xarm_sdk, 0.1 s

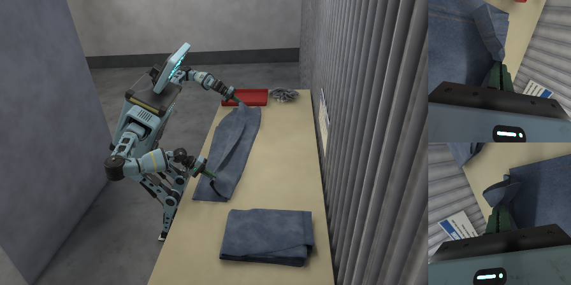R 515 -418 114, 79 1 -61, -61 0 -79, 4. L 534 443 114, 78 -1 -62, 62 -3 78, 4. Base. Camera 873 -1627 1127, -22 81 -54, 97 20 -10
right.set_servo_cartesian([514.8, -418.2, 113.7, -127.9, 0.4, -89.8])
right.set_gripper_position(29)
left.set_servo_cartesian([534.2, 442.8, 113.6, 128.5, -0.9, 88.6])
left.set_gripper_position(28)
base.move(0.0, 0.0, 0.0)

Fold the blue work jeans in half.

right.set_servo_cartesian([498.8, -417.3, 100.6, -127.8, 0.4, -89.8])
right.set_gripper_position(10)
left.set_servo_cartesian([521.7, 443.3, 100.8, 128.2, -1.0, 88.7])
left.set_gripper_position(5)
